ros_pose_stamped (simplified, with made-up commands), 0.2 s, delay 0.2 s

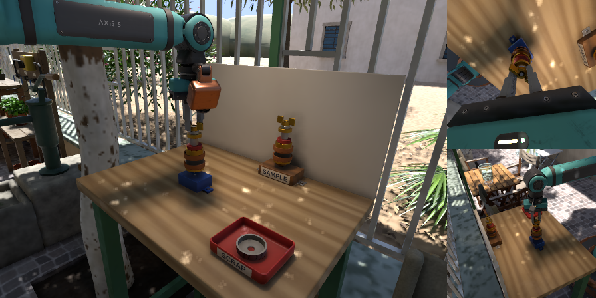R 603 124 177, 0 0 -100, 100 -3 0, 23. Camera 369 -516 366, 42 84 -35, 90 -45 2
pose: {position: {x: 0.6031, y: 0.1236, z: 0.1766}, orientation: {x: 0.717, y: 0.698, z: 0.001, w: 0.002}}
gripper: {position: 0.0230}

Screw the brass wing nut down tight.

pose: {position: {x: 0.6030, y: 0.1238, z: 0.1764}, orientation: {x: 0.713, y: 0.701, z: 0.001, w: 0.002}}
gripper: {position: 0.0875}
